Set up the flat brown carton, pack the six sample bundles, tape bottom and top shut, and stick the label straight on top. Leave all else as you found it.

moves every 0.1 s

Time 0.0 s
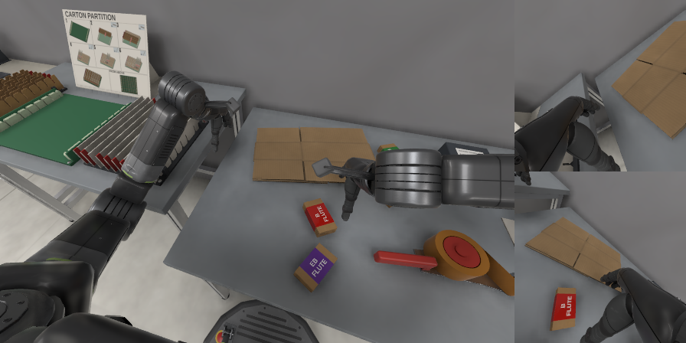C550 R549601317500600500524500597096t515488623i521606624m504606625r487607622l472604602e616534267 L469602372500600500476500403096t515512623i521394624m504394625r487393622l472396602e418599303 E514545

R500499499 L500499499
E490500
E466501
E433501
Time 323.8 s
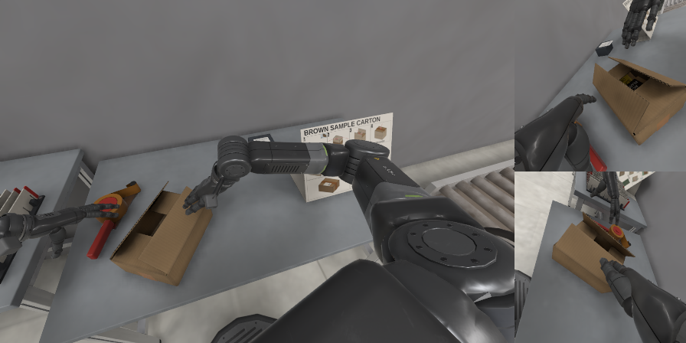C546 R471624331520598494406521526030t556604574i527644597m504653602r482645597l461623585e562582338 L382634313517598494458502409096t479524608i524374614m504352607r483361603l469390598e379590220 E468546

L481504479501503502500
L494501492
hold
hold
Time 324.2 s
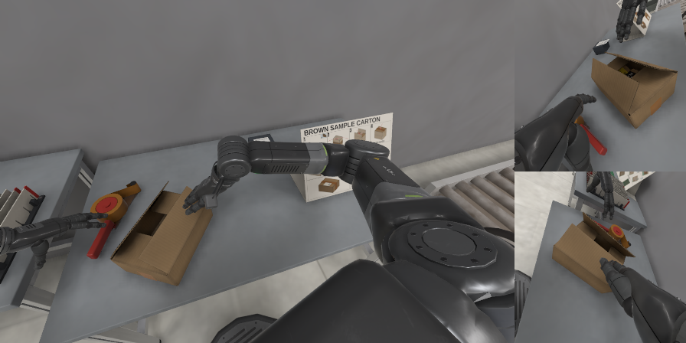C546 R471624331520598495406521526030t556604574i527644597m504653602r482645597l461623585e562582338 L377635308515599495456502410096t479524608i524374614m504352607r483361603l469390598e379589216 E468546

hold
hold
B501501497
B504506487
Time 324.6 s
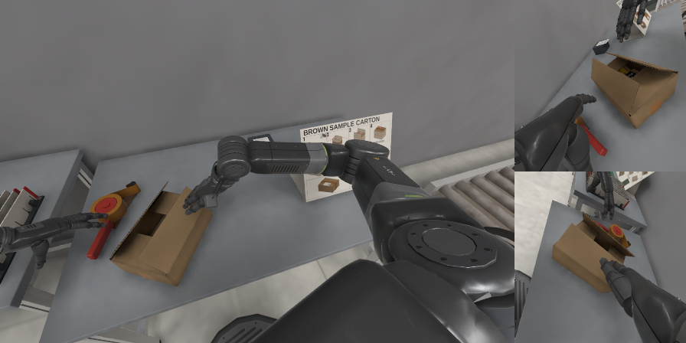C546 R471624331520598495406521526030t556604574i527644597m504653602r482645597l461623585e561582338 L376635308515599494456502410096t479524608i524374614m504352607r483361603l469390598e378589216 E468546

B508512472
B513518457
B517522445
L498500500 B520526436
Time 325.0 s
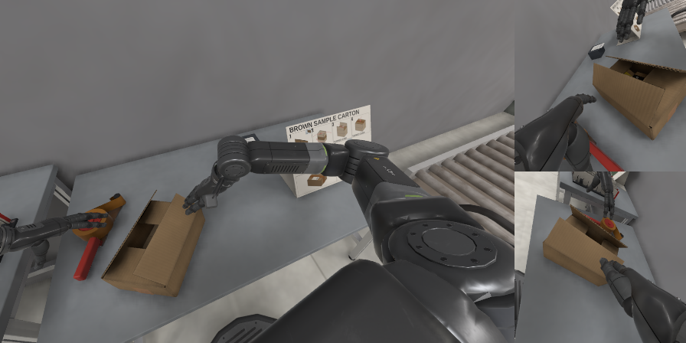C546 R471624331520598495406521526030t556604574i527644597m504653602r482645597l461623585e560582340 L376635308515599495456502410096t479524608i524374614m504352607r483361603l469390598e380589214 E468546

B522528430
B524530427
B524529428
L501499500 B522528430
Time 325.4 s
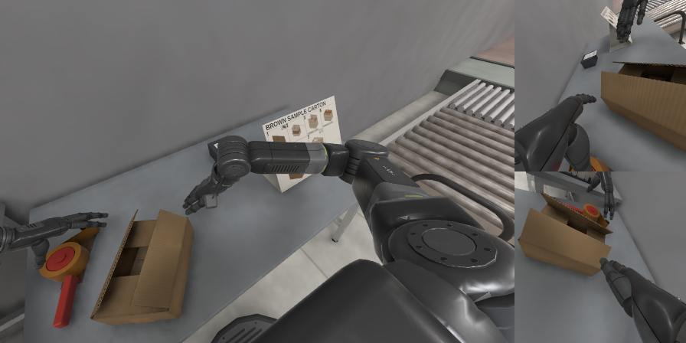C546 R471624331520598495406521526030t556604574i527644597m504653602r482645597l461623585e561582340 L377635308515599494456502410096t479524608i524374614m504352607r483361603l469390598e381589213 E468546

B520525436
B517522446
B513517458
B508511472
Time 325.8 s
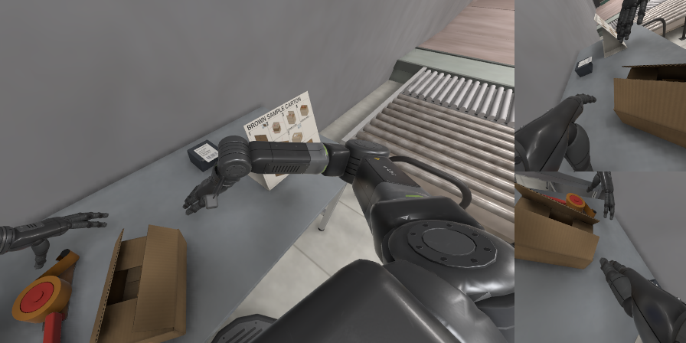C546 R472624331521598494406521526030t556604574i527644597m504653602r482645597l461623585e563582338 L377635308515599494456502410096t479524608i524374614m504352607r483361603l469390598e380589215 E468546

B504505487
hold
hold
hold
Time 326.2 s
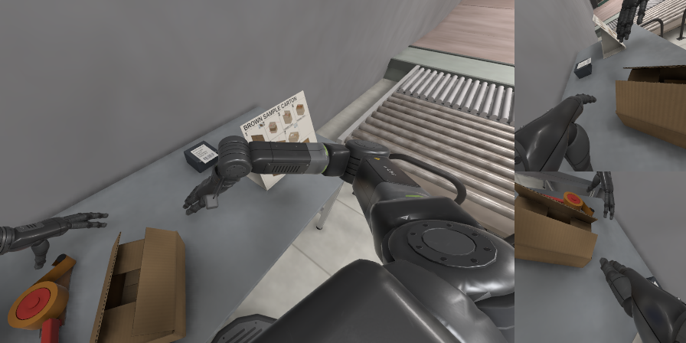C546 R471624331520598495406521526030t556604574i527644597m504653602r482645597l461623585e562582338 L377635308515599494456502410096t479524608i524374614m504352607r483361603l469390598e378589216 E468546

hold
hold
hold
hold
hold
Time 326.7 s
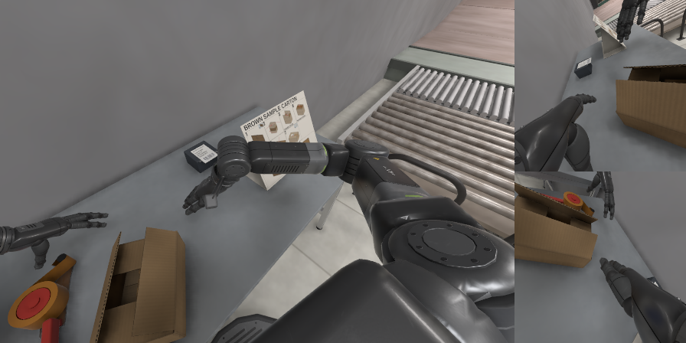C546 R471624331520598494406521526030t556604574i527644597m504653602r482645597l461623585e562582338 L377635308515599494456502410096t479524608i524374614m504352607r483361603l469390598e379589216 E468546

Lt501500500
Lt506503501i499499499m500502501
Lt518508502i498497497m500504501r501502501l500498498
Lt527510500i498496494m500513502r503505501l500494495
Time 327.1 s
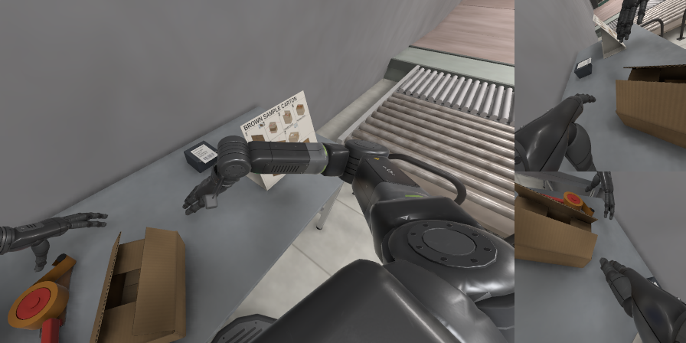C546 R471624331520598495406521526030t556604574i527644597m504653602r482645597l461623585e562582338 L377635308515599494456502410096t486527609i523374613m504354608r484361603l469390598e378589216 E468546

Lt528510498i498494493m500512500r503504500l501491492
Li499498496r503505500l501489489
Lt508502498m500504498r502504500
Lm500504500l500495494
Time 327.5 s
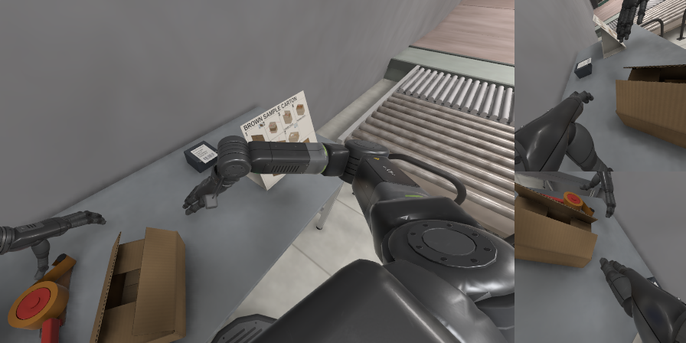C546 R471624331520598495406521526030t556604574i527644597m504653602r482645597l461623585e562582338 L377635308515599494456502410096t514536607i521370607m504366608r487368604l470378587e378589216 E468546

Lt501500499m500503500r500501500l499497496
L496500494500501501500
L483503482501503502500
L471506471502506504500
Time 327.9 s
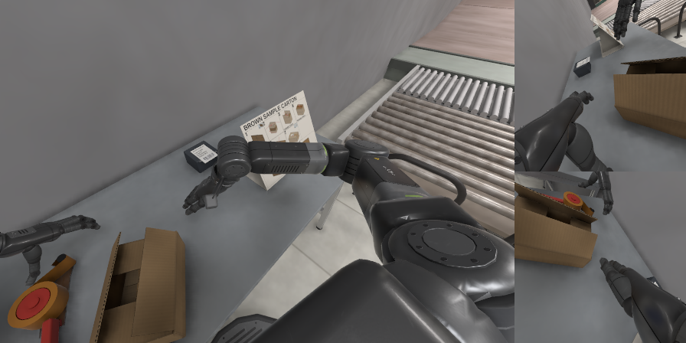C546 R471624331520598494406521526030t556604574i527644597m504653602r482645597l461623585e561582338 L371636303513599495453501412096t515536606i521370607m504369608r487369604l470377586e378589214 E468546

L467507466503508505500
L467506466503508506500
L468507466503508506500
L468507467503507505500
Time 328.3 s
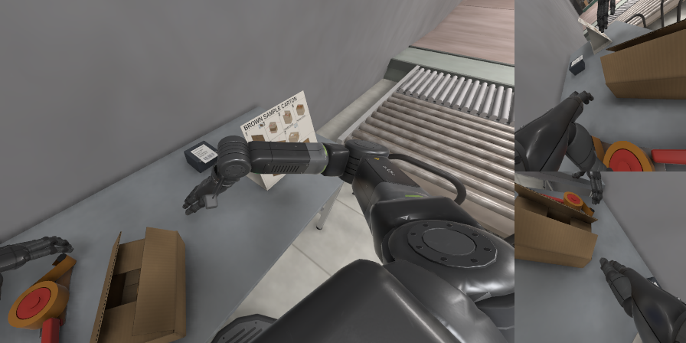C546 R471624331520598495406521526030t556604574i527644597m504653602r482645597l461623585e562582338 L357640289504600499443501418096t515536606i521370607m504369608r487369604l470377586e377587206 E468546

L468507467502506504500
L473505472501505503500
L486502484
hold
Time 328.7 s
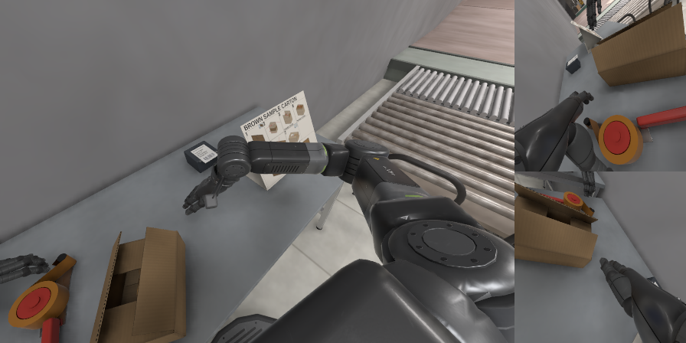C546 R471624331520598495406521526030t556604574i527644597m504653602r482645597l461623585e562582338 L348642280501600500438501421096t515536606i521370607m504369608r487369604l470377586e376586202 E468546

L501498500
hold
L502505500t500496504i500505504m500505504r500505504l501505505
L503521498500501501500t500490509i500506505m500511509r500510509l502505506
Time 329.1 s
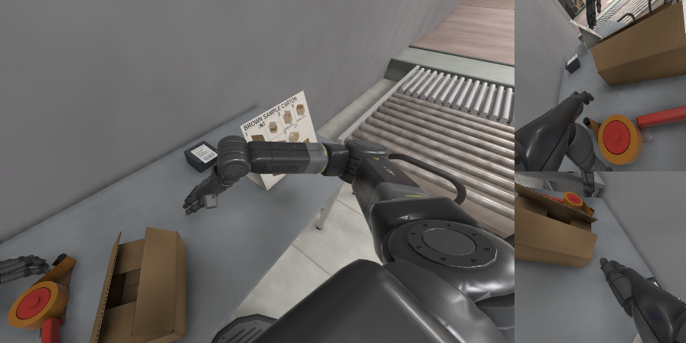C546 R471624331520598495406521526030t556604574i527644597m504653602r482645597l461623585e562582338 L348644280500600500438500422096t515534608i521373609m504372610r487371606l471380589e376586203 E468546

L504533497m500505504r500508506l501505506
L503534498500501500500t501497502i500505504m500505504r500505504
L501530499t501500500i500505504m500503502r500503502l500501501e505508510
L502527500
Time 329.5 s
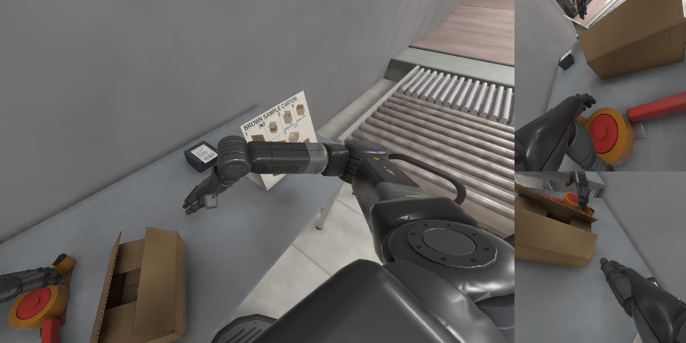C546 R471624331520598495406521526030t556604574i527644597m504653602r482645597l461623585e562582338 L348658279500600500437500422096t516529613i521379615m504379616r487379613l472384593e379591206 E468546

L501521500t500499501
L502512500t499498502
Lt499497502i500503502m500502501
Lt500500499i500501500m499500500
Lt500499500
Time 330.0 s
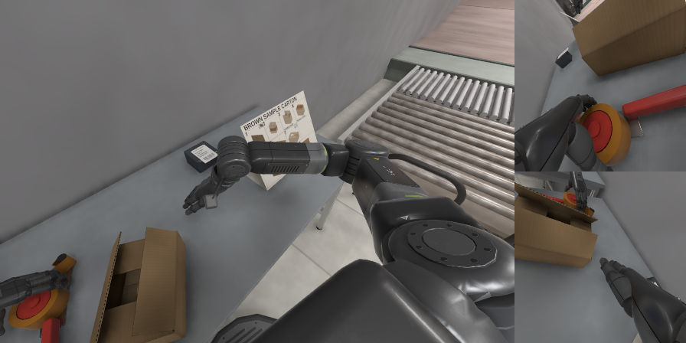C546 R471624331520598495406521526030t556604574i527644597m504653602r482645597l461623585e562582338 L349663279500600500437500422096t515525615i521382616m504381617r487380613l472383593e380593208 E468546

L501498499i500499499m500499500
Lt500499501i500500501m500501501r500501501l500502502
Lt500493505i500506505m500507505r500507505l500507506
Lt500488507i500511507m500512507r500512508l500512509
Li500513507m500512507r500513507l500511508
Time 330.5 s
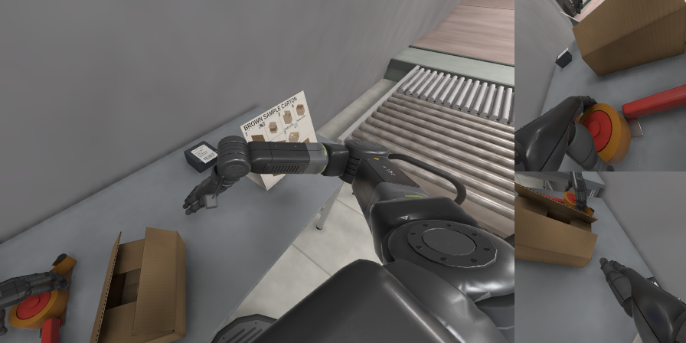C546 R471624331520598494406521526030t556604574i527644597m504653602r482645597l461623585e562582338 L349663279500600500437500422096t515520619i521386620m504386621r488386618l472390598e380593208 E468546

Lt500493504i500506503m500512504r500513504l500510506
Lt500492503i500499499m500512502r500513501l501509505
Lt500496502i500503501m501500500r500503500l500502501
Lt501479505i500511504m500503501r500501500
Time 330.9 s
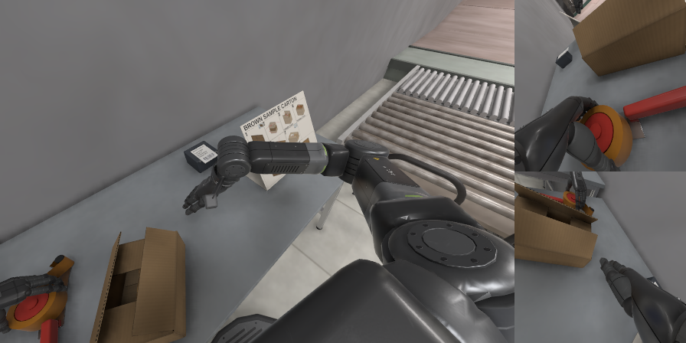C546 R471624331520598495406521526030t556604574i527644597m504653602r482645597l461623585e562582338 L348663279500600500437500422096t515516622i521390622m504395625r487398621l472401605e380593208 E468546

Lt501462505i499519505m500507501r500499500
Lt501453504i499522505m500512501r501505501
Lt501455504r501507502
Lt500458502i499525506m501517501r501510502l500499499
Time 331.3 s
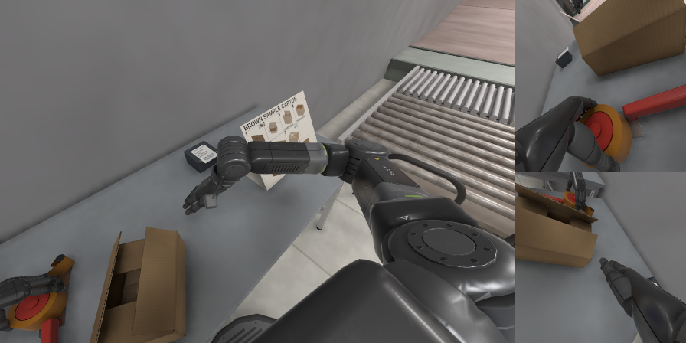C546 R471624331520598495406521526030t556604574i527644597m504653602r482645597l461623585e562582338 L348663279500600500437500422096t516509624i521392622m504393625r487396621l472401605e380593208 E468546

Lt500460502
Lr501509502
hold
hold
Lt499457503m501515501r502507501
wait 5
Rt504494502i498492509m500491509r502490510l502495506
Rt505493502i497494507m500487513r503487512l503496505
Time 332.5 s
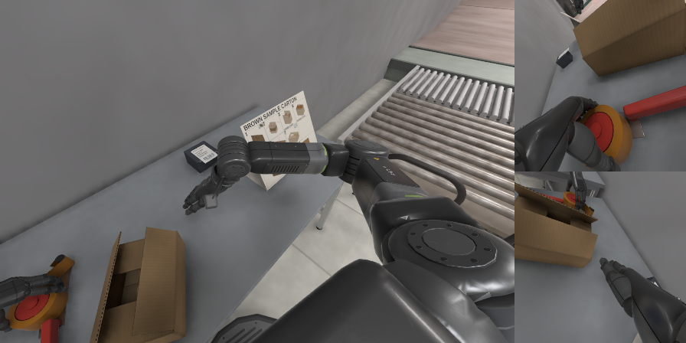C546 R471624331520598495406521526029t556603575i526643598m504652604r483643599l461622586e562582338 L348663279500600500437501422096t515512623i522392623m504394625r487397622l473403606e380593208 E468546

Rt521485504i497492508m499486512r503487511l504497504
Rt533476502i498487511m499485511r501486510l500494506
Rt531474502i500487511m498484510r499485509l495488509
Rt525470501i503486510m497484509r495484508l493487509
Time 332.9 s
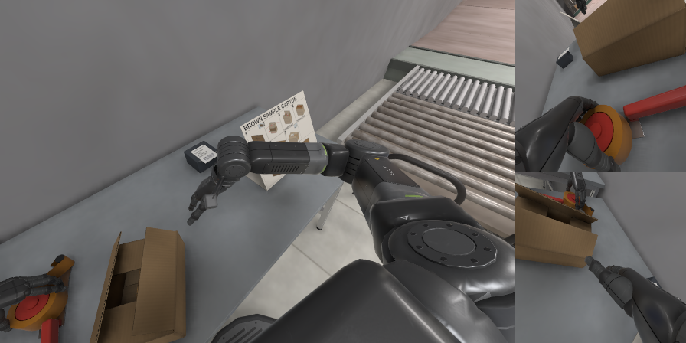C546 R471624331520598495406521526035t586580578i523628612m503632620r485624614l462614595e562582338 L348663279500600500437501422096t515512623i522392623m504394625r487397622l473403606e380593208 E468546

Rt518469502i504485509m498483508r495484507l494486508 Lt499457503i498524506
Rt513473500i502485508m499483506r498483506l495486507
Rt508473502i500484507m500483505r501484505l496485506
Rt502470506i499484505m501483504r502484504l498485505
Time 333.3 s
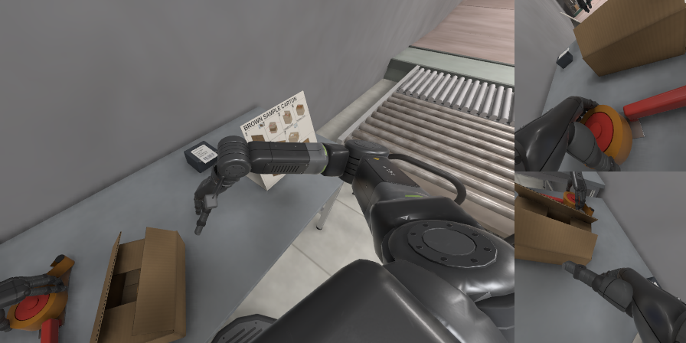C546 R471624331520598495406521526048t605546580i526608624m501611629r481603623l454596604e562582338 L348663279500600500437501422096t515512623i522390622m504394625r487397622l473403606e380593208 E468546

Rt497471511i498484504m501482503r502483502l501486504
Rt492472512i498483503m501482502r502483501l503486503
Rt490472509i498483502m501482500r502483500l504487502
Rt491470503i499483501m501483499r502484499l505487501
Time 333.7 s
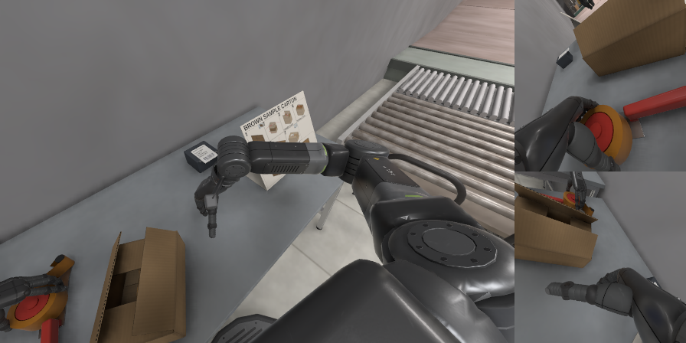C546 R471624331520598495406521526061t598512593i524586628m502589632r484582625l457578609e562582338 L348663279501600500437501422096t515512623i522390622m504394625r487397622l473403606e380593208 E468546

Rt493472498i499483500m501483498r502484498l505487500 Lt498458503i497526506r503508501
R501500501t493474496i498483498m501483497r502484497l505487499
Rt492482499i498484497m501484496r502486497l505488499
Rt491489503i498484496m501484495r502487497l505490499 L501501500
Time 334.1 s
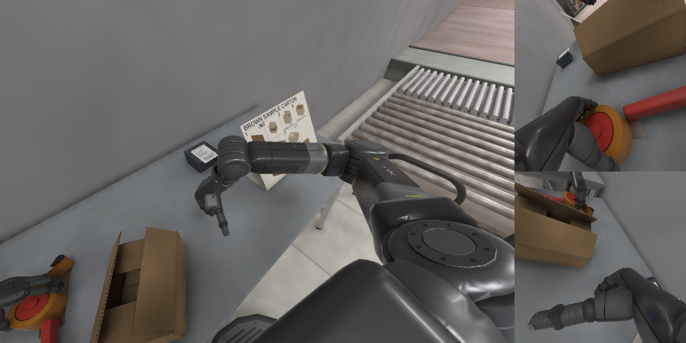C546 R471625331520598495406521526069t589482593i522565627m504567628r486563622l461562608e562582338 L348663279501600501437501422096t515512623i521391623m504394625r487397622l473403606e380593208 E468546

Rt487492506i499486496m501485494r502488497l504493499
Rt484491507i499489497m500488495l502493499
Rt482492507m500493497l501494499 L501497500
Rt481495508r500498499l500495499 L501489500
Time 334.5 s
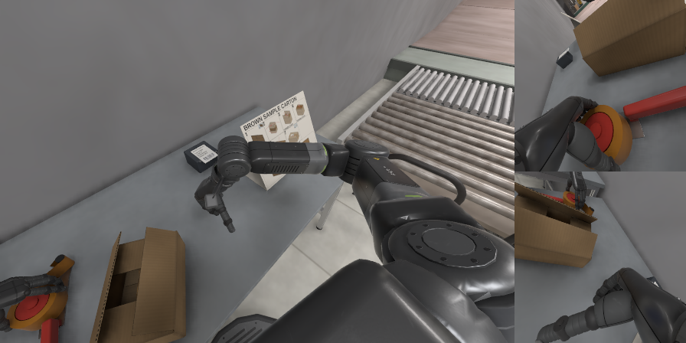C546 R471625331520598495406521526061t575476602i521551623m504552622r488551619l466554607e562582338 L348663279500600500437501422096t515512623i521391623m504394625r487397622l473402606e379593208 E468546

Rt481495506 L501479500
Rt479497507 L501470500
R499497498500499501500t479498506 L505464502
R494495496500497502500t478499505 L512460508500501500500
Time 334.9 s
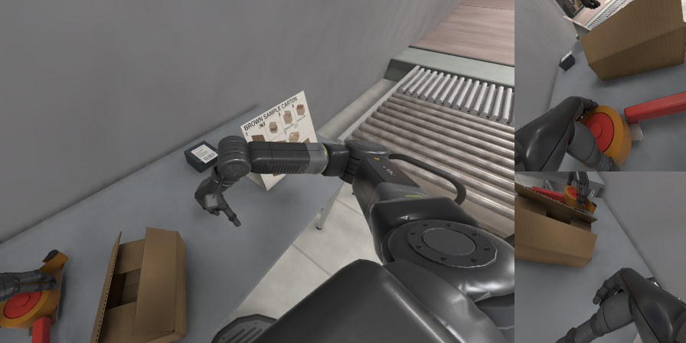C546 R471624331520598495405521525062t547473613i520549623m504550622r488550618l468552607e562582338 L349652279500600500437500422096t514512623i522392623m504394625r487397621l473402606e378590204 E468546

R483491492499493503500t482498502 L520461515500502500500
R470486488498488505500 L528464520500503500500
R461482483498484507500 L532467523500504500500
R459479480498483509500t498498499 L532468523500504500500e497493508
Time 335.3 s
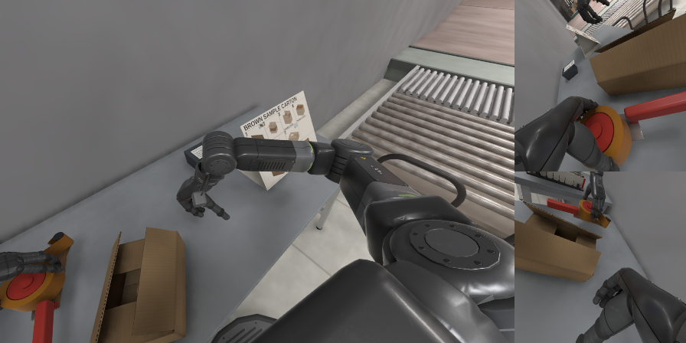C546 R459619326515599495402515509063t529471616i520549623m504550622r488550618l468552607e552582340 L359638287500600500434500425096t514512623i522392623m504394625r487397621l473402606e376587203 E468546

R459476477498483509500 L532468522500505499500e497493511
R460475475498483509500 L532469521500505499500t501459503i497522505m501515501r503510502e498495514
R462474474498484510500 L531470521500504500500e499496516
R464473473498484510500 L530469521500504500500
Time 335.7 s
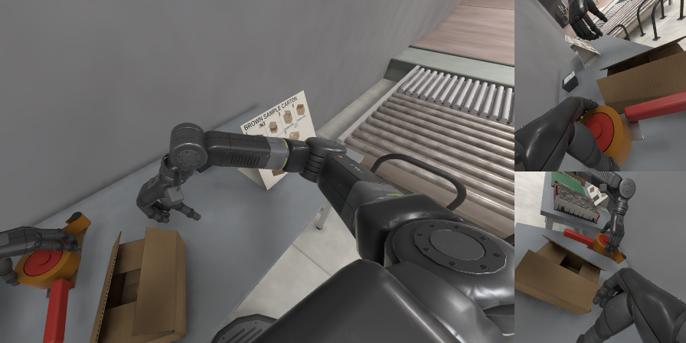C546 R441609316503600494401502484064t528471615i520549623m504550622r488550618l468552607e537582340 L372626296500600500429499429096t514511623i522392623m504394625r487397622l473402605e376584209 E468546

R466473472498484510500 L531469521501504499500
R467472471498484510500 L530470521501504499500
R469471469498484511500 L530471521500504500500
R471471468498484511500 L530471520500505500500
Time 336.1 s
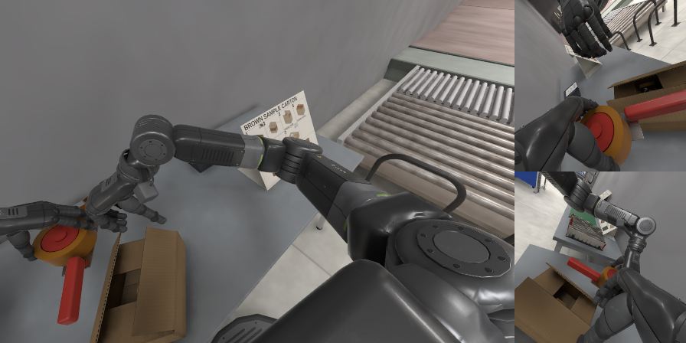C546 R425598303490599491409487461064t528471615i520549623m504550622r488550618l468552607e522580337 L385614305500600500425500434096t515511623i522392623m504394625r487397622l473401605e376582218 E468546

R473470467498485511500 L530471520500505500500
R475469466498485511500 L529471520500504500500
R480474470498488509500 L531469521500503500500
R487482479499492507500 L533467523
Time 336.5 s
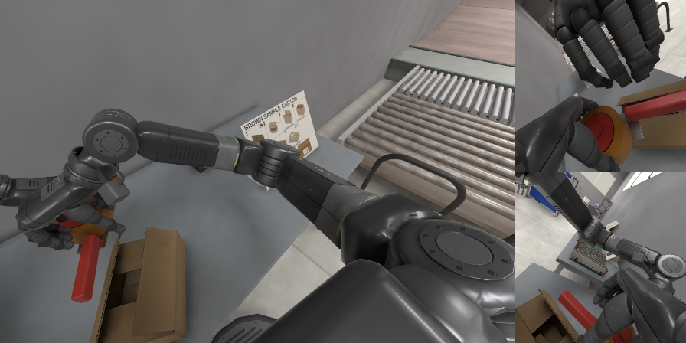C546 R414586289479596484422474444064t528471615i520549623m504550622r488550618l468552607e509578333 L397602314500600500421500439096t515511623i522392623m504394625r487397622l473401605e378579230 E468546

R494489488500495504500 L528472519501501500500
R499495496 L515485509
hold
hold
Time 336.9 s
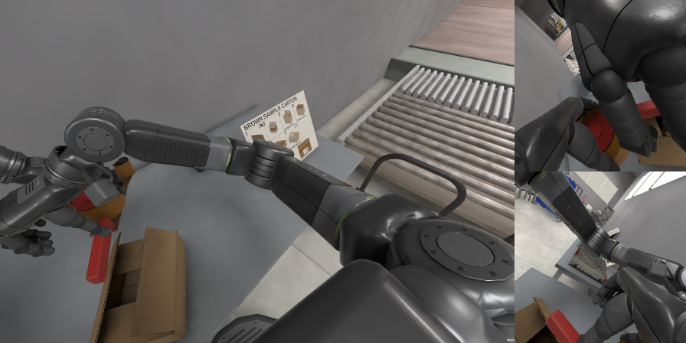C546 R411583286476596483425471440064t528471615i520549623m504550622r488550618l468552607e506577331 L404596319500600500420500439096t515511623i522392623m504394625r487397622l473401605e379577236 E468546

hold
hold
Li496522505m501516501r503509502
R504499500 L504498501
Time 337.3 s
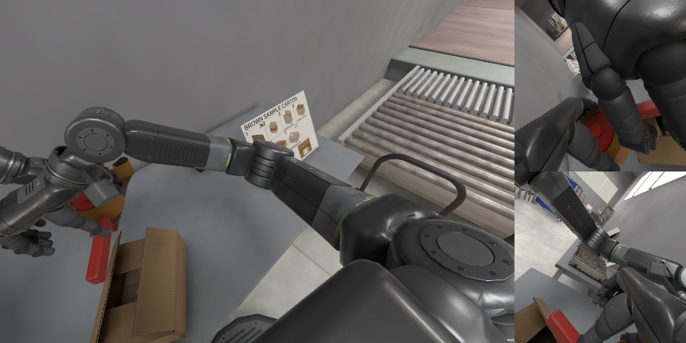C546 R412583286476596483425471440064t528471615i520549623m504550622r488550618l468552607e506577331 L403596319500600501420500439096t515511623i522392623m504394625r487397622l473401605e380577236 E468546

hold
hold
hold
R507505500501498503500
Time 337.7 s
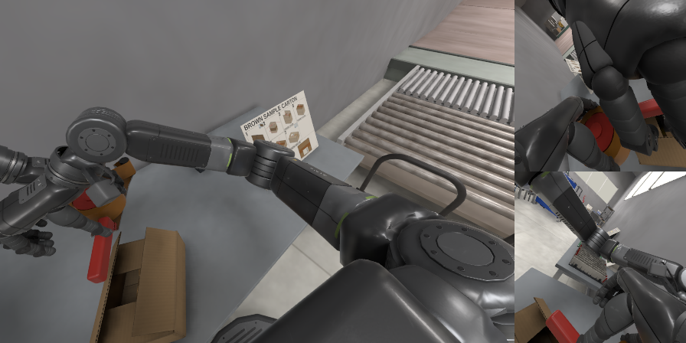C546 R412583286476596483425471440064t528471615i520549623m504550622r488550618l468552607e507577331 L404596319500600501420500439096t515511623i521392623m504394625r487397622l473401605e380577236 E468546

R511514501503496505500
R509527502502497504500e515517500 L502497500
R503537501501499502500
R500542501
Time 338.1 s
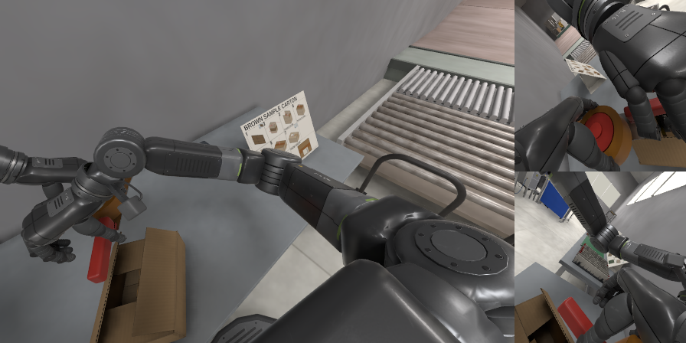C546 R414594287472595485429469437064t528471615i520549623m504550622r488550618l468552607e512585331 L404596320500600501420500439096t515511623i521392623m504394625r487397622l473401605e379577236 E468546

R499540500
R499536501 Lt499460503
R500532501
R502525501
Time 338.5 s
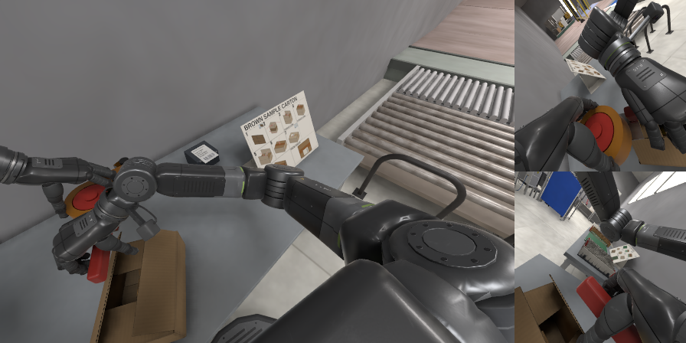C546 R413610287472595485429469437064t528471615i520549623m504550622r488550618l468552607e515593328 L404596320500600501420501439096t515511623i521392623m504394625r487397622l473401605e380577236 E468546

R503519501
R502510500
R501503500
hold
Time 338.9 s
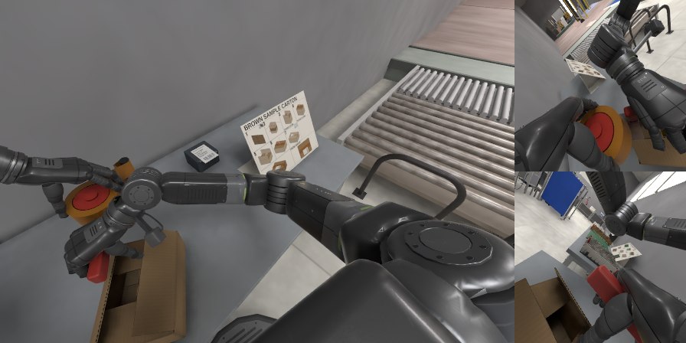C546 R413616288472595485429469437064t528471615i520549623m504550622r488550618l468552607e516596327 L404596320500600501420500439096t515511623i521392623m504394625r487397622l473401605e380577236 E468546

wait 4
R501498499
hold
hold
hold
Rt488509504i500495497m501488492r502487492l502490495 Lt499461503i496521505m502516501
